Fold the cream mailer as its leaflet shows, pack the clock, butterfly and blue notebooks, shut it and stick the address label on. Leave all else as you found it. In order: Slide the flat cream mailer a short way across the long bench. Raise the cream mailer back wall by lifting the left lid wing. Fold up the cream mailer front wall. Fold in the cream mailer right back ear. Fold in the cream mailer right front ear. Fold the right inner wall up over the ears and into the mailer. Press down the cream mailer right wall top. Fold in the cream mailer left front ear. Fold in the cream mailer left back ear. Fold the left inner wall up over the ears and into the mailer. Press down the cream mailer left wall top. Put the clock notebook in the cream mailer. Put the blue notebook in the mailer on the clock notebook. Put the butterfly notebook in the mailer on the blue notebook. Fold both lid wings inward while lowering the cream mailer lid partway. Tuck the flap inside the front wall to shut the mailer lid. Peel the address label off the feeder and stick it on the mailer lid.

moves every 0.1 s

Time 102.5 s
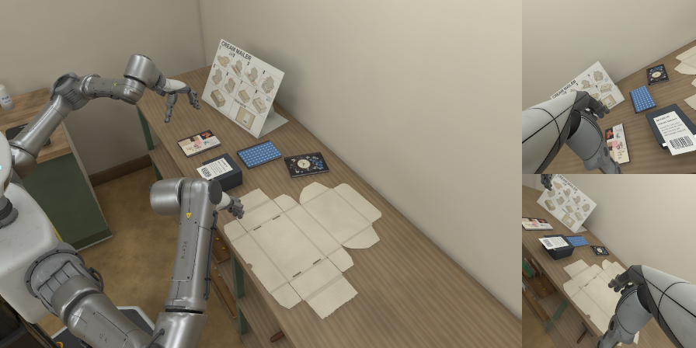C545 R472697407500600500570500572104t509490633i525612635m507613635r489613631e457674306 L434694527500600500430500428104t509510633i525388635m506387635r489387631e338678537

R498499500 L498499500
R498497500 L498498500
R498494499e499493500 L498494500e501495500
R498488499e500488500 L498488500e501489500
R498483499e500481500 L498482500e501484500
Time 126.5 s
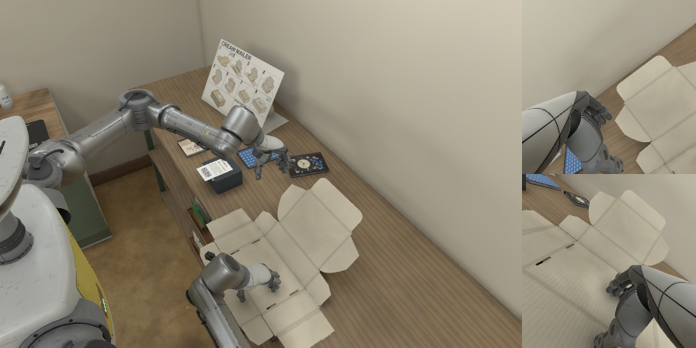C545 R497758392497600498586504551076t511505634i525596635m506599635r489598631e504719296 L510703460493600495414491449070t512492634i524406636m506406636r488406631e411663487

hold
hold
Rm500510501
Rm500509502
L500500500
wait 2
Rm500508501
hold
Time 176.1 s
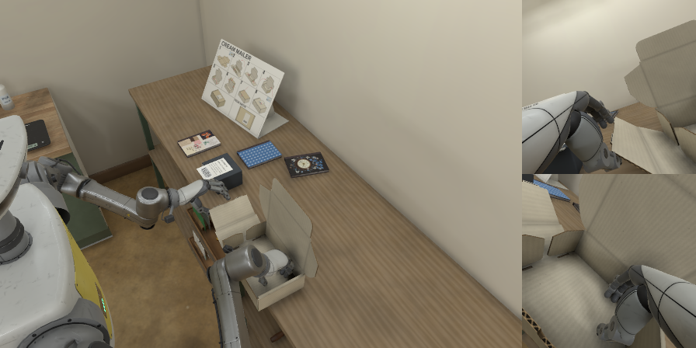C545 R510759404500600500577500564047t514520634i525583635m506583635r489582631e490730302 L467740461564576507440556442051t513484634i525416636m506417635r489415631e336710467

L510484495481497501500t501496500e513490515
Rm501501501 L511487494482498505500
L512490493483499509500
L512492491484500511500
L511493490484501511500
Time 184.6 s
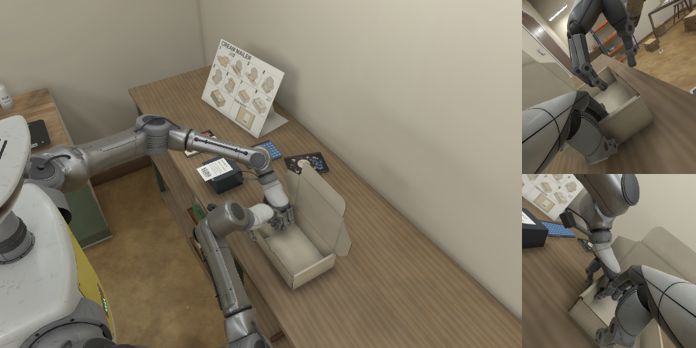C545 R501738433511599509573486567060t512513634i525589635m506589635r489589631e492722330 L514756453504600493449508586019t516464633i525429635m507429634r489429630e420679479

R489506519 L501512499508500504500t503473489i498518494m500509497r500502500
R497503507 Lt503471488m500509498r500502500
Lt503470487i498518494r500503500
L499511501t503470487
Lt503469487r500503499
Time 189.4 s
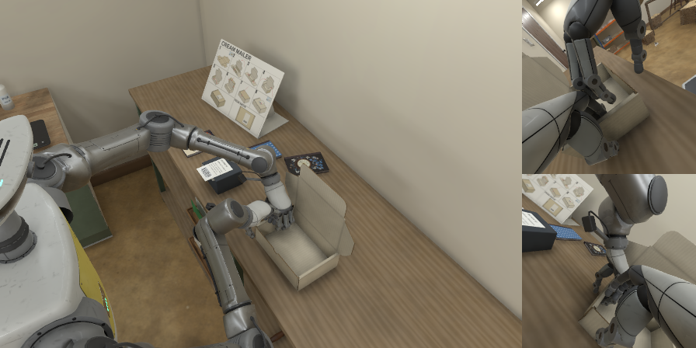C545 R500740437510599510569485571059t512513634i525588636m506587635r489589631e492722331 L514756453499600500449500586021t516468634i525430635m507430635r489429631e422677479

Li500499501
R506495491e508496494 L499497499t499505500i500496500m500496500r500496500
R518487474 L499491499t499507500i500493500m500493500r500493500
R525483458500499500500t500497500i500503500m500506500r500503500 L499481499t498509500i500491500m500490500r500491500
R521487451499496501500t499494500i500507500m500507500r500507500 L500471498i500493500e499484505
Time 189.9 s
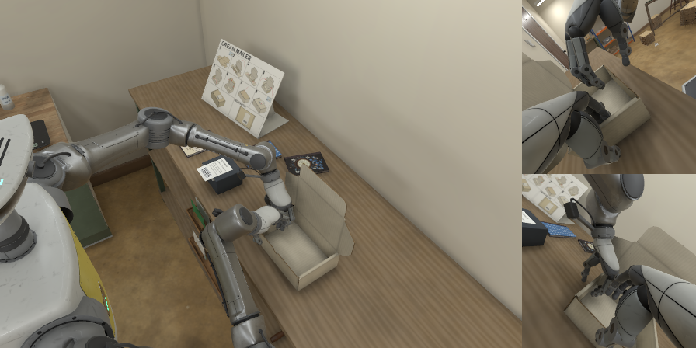C545 R507735425510599510568486572064t512511634i525590635m506592635r489591631e496722323 L514751453500600500449500586039t514477634i525422635m507421635r489421631e421675480

R516493449498494501500t499491500i500510500m500508500r500509500 L496464498500499500500e495479508
R514496448497493501500t498490500i500510500m500509500r500510500 L487462501500496500500e485477513
R514496447497492502500t498489500i500510500m500509500r500510500 L473468504500493500500e470479518
R514496446497491502500t498489500i500508501m500510500r500510500 L459479506499490500500e456480521
R514496445498492501500t498490499i500510500m500510500r500509500 L450488507499488500500e448483520
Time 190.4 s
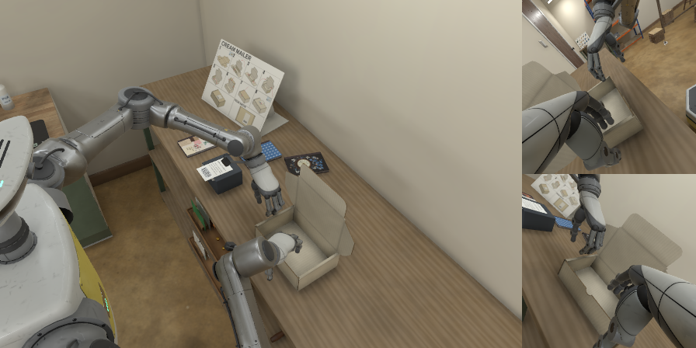C545 R515733398507599507558490581097t509494634i525607636m506607636r489607631e504720296 L501736455500600500439500579043t514479634i525419635m507419635r489419631e408662488

R514496446498492501500t499490497i500510497m500511498r500511498 L447491508499487500500
R515496446497492502500t499489495i500511495m500511496r500511496 L446492508500487500500
R515496445497492502500i500512494m500508495r500509496 L447493507500487501500
R515496445497492502500 L447493507499487501500
R515496446498492502500m500502499e499465440 L447492507499487500500
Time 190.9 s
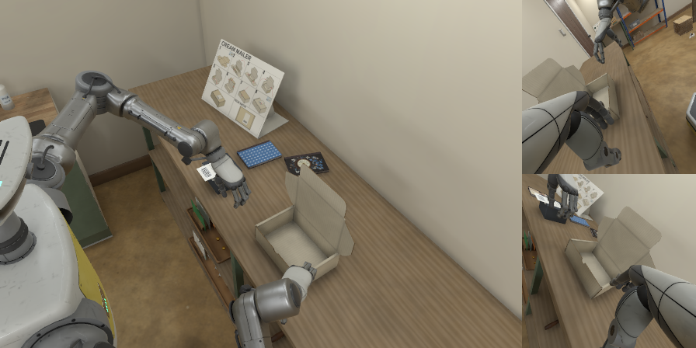C545 R522731370503600504546495589104t508482629i524619632m506620631r489621627e505710264 L474732460500600500422500562043t514479634i525419635m507419635r489419631e378653495

R515496446498492502500 L447491508499487500500
R514496446498492501500 L447492508500487501500
R514497447497492501500i501504497 L457494506500489501500
R514497447497492502500 L478497502
R513497457498494502500 L494499500
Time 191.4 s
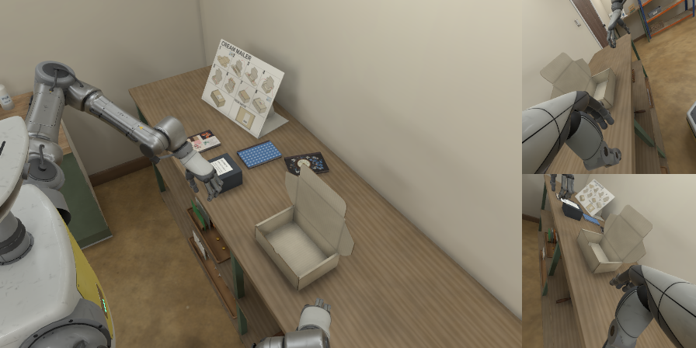C545 R529729342501600500532499595104t508481629i525619632m506621631r489621627e500687235 L454729463500600500412500548043t514479634i525419635m507419635r489419631e354644492

R508498477499497501500i500504497
Ri500504497 L501500500500500500500
Ri500504497
Ri500504497
Ri500504497
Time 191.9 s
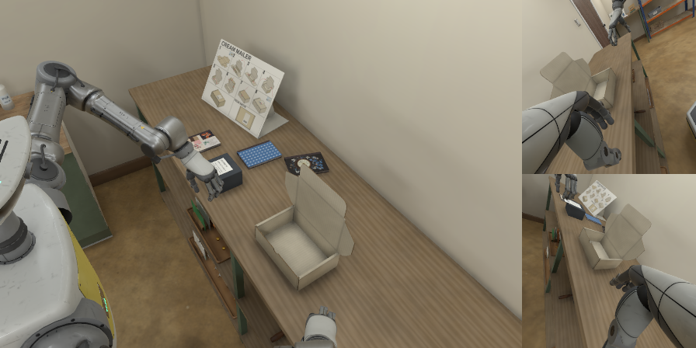C545 R530729339500600500530500595104t508481629i525619632m506621631r489621627e498681230 L455729463500600500412500548043t514479634i525419635m507419635r489419631e354644492

hold
R498500498 L498499499
R497500498
hold
hold
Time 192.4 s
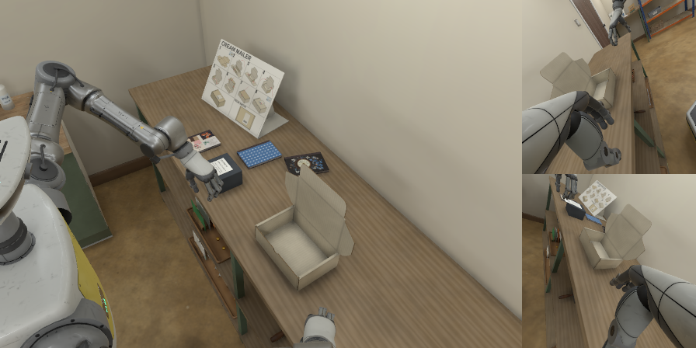C545 R530729339500600500531500595104t508481629i524619632m506621631r489621627e498681230 L454729463500600500412500548043t514479634i525419635m507419635r489419631e354644492

hold
hold
B503505504
B507513510
R499499502 B512521516
B516529522
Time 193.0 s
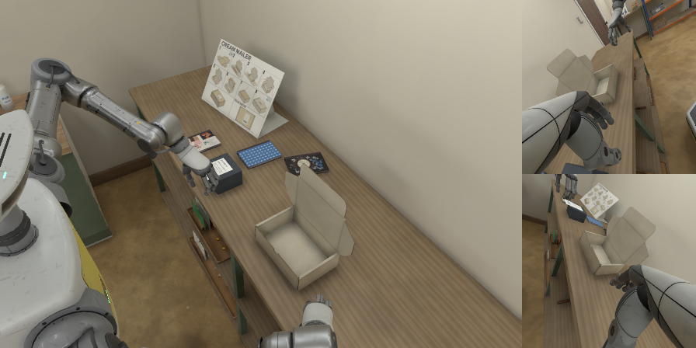C545 R529729350500600500527500596104t508481629i524619632m506621631r489621627e501681239 L450728471500600500411500545043t514479634i525419635m507419635r489419631e350644497

B520538528
B523545534
B526551538
B529556542
L498500500 B531560545
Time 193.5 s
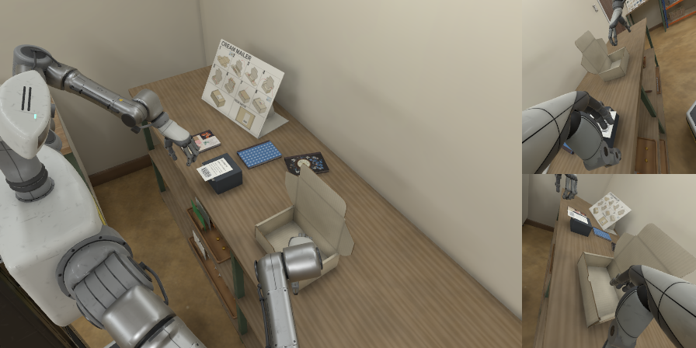C545 R523729398500600500514500599104t508481629i524619632m506621631r489621627e509681281 L428728508500600500406500533043t514479634i525419635m507419635r489419631e327644518

B532562547
B532564548
B532564548
B532563547
B531561545
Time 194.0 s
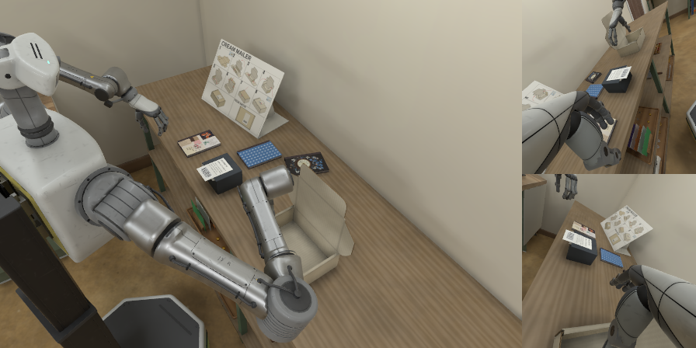C545 R506729458500600500497500600104t508481629i524619632m506621631r489621627e513681339 L393729550500600500401500516043t514479634i525419635m507419635r489419631e292644542

B529557543
B527552539
B524545534
B520538529
B516531524
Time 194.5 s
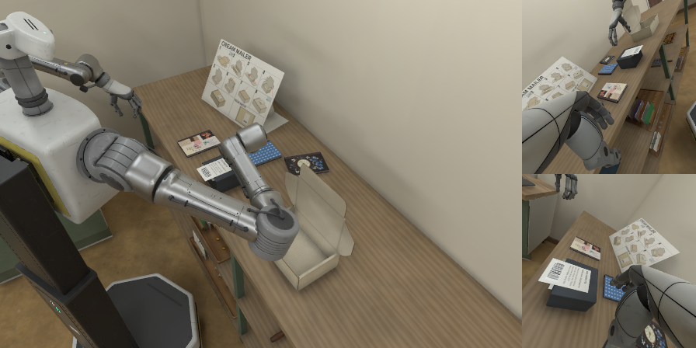C545 R487729500501600500484501599104t508481629i524619632m506621631r489621627e508681385 L363729576500600500400500504043t514479634i525420635m507419635r489419631e263644556

B512523518
B508514511
hold
hold
hold
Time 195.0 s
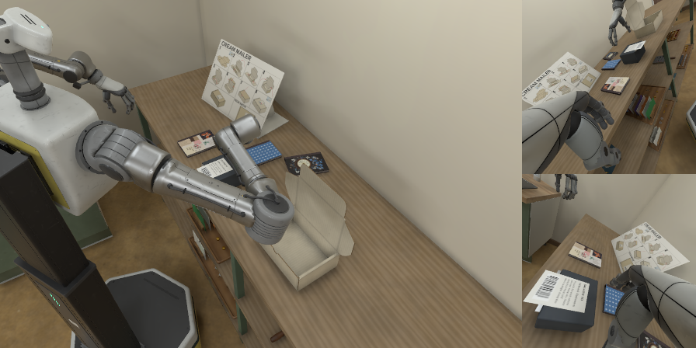C545 R482729507500600500482500598104t508481629i524619632m506621631r489621627e506681397 L357729581500600500400500501043t514479634i525419635m507419635r489419631e255644559

hold
hold
R502499502
R519501507
R538503513501499500500
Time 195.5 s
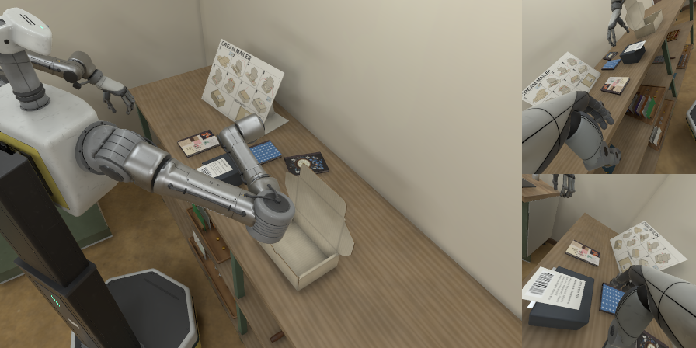C545 R488730510500600500481500598104t508481629i524619632m506621631r489621627e507680397 L357729581500600500400500501043t514479634i525420635m507419635r489419631e255644559

R550504517
R554504519502499500500
R554504520
R553504520502500500500
R553503519
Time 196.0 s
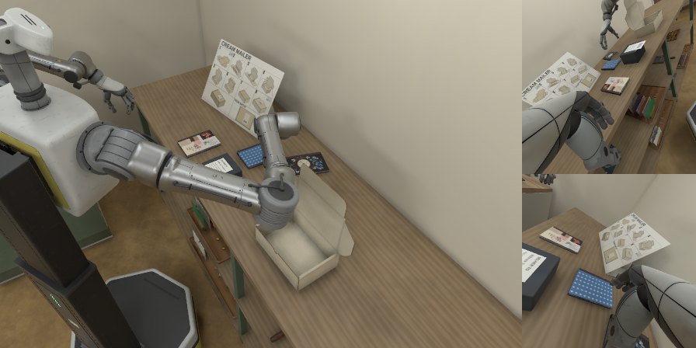C545 R516732520499600502480498598104t508481629i524619632m506621631r489621627e510678407 L357729581500600500400500501043t514479634i525419635m507419635r489419631e255644559

R553503519501500499500
R553504519501499499500
R549507518
R536514513501500499500
R520522507501500499500
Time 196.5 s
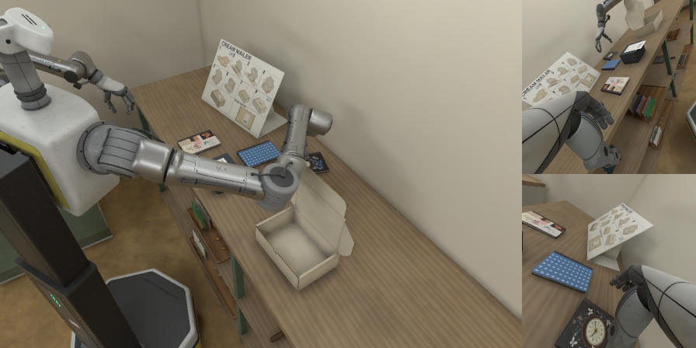C545 R540738529498600504479496598104t508481629i524619632m506621631r489621627e511682423 L357729581500600500400500501043t514479634i525419635m507419635r489419631e255644559

R508529502i501504497
R502530499i501504497
R499520498
R499507499i500504497
Ri500504497
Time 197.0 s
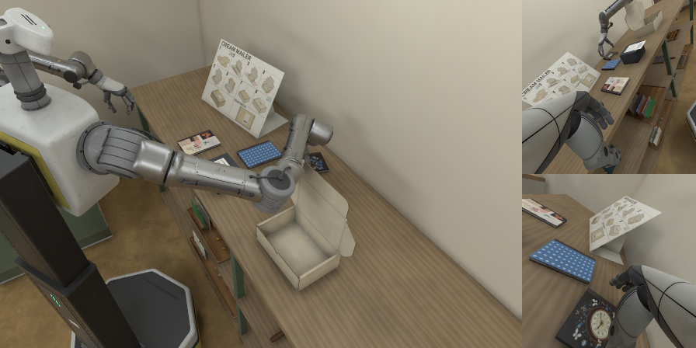C545 R541748529499600504478496598104t508481629i525619632m506621631r489621627e509687426 L357729581500600500400500501043t514479634i525420635m507419635r489419631e255644559

Ri500504497
Ri500504497
Ri500504497
hold
R499498500i501504497
Ri501504497
Ri501504497
Ri500504497
Ri500504497
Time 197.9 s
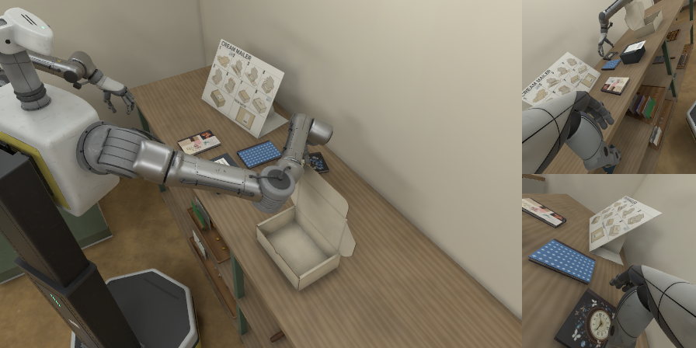C545 R541747529499600504478496598104t508481629i525619632m506621631r489621627e509687427 L357729581500600500400500501043t514479634i525419635m507419635r489419631e255644559

R503507501i500504497
R512523504i500504497
R513531505500501500500i500504497
R507529503i500504497
R501518500
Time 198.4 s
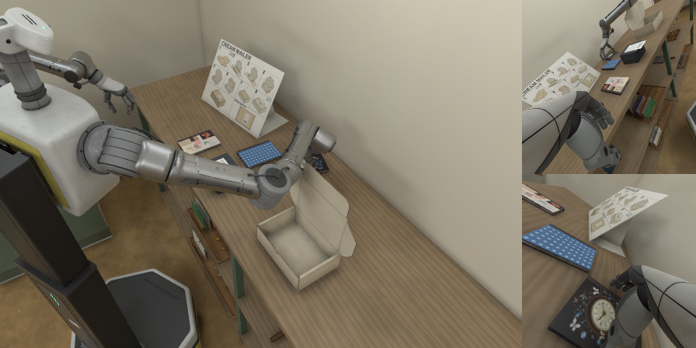C545 R545759531498600504479496598104t508481629i524619632m506621631r489621627e506692434 L357729581500600500400500501043t514479634i525419635m507419635r489419631e255644559

R499507498
Rt500501500
hold
Rt501505503i501491503m500496502r500496502
Rt501508504i501489503m500492504r500493504
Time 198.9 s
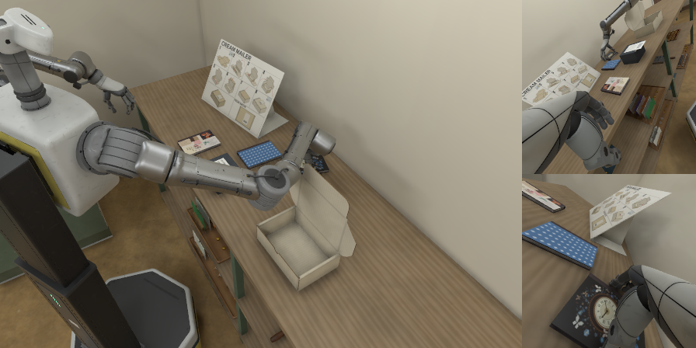C545 R545760531499600504479496598104t508483630i525611635m506619632r489619628e506693434 L357729581500600500400500501043t514479634i525419635m507419635r489419631e255644559

Rt501506503i500492502m500490504r500490504
Rt500497498i500503499m500489502r500489502
Rt499494497i500501500m500502499r500495501
Rt498502500i500497501m500503499
Rt498511504i500491502m500501500
